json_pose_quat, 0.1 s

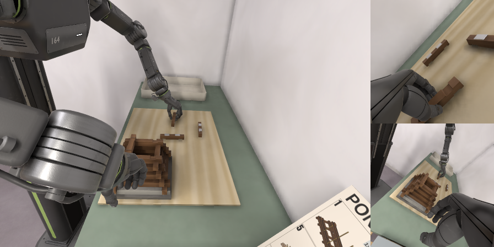R 424 -379 242, 0 0 -100, 0 100 0, 28, tips 13 19 105, 18 60 106, 3 59 105, -11 60 102, -23 61 92. L 420 291 28, 0 0 -100, -100 -2 0, 13, tips 13 -26 105, 17 -52 106, 3 -52 105, -11 -50 102, -23 -48 92. Base. Camera 557 -619 556, -7 85 -52, 99 13 8
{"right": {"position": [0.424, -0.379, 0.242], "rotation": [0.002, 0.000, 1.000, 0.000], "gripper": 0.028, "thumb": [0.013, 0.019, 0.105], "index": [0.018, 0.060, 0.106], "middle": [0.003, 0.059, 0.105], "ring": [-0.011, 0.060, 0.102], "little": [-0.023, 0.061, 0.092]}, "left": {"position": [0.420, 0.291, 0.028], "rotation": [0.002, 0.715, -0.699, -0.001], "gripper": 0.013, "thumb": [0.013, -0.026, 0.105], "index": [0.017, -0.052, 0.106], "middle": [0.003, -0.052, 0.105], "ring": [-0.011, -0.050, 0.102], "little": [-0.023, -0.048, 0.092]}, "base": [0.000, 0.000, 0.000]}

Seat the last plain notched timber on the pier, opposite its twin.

{"right": {"position": [0.425, -0.378, 0.242], "gripper": 0.027, "thumb": [0.013, 0.020, 0.105], "middle": [0.003, 0.059, 0.106]}, "left": {"position": [0.421, 0.277, 0.058], "gripper": 0.000, "thumb": [0.013, -0.031, 0.104], "index": [0.018, -0.050, 0.105], "middle": [0.004, -0.052, 0.105], "ring": [-0.011, -0.050, 0.103]}}
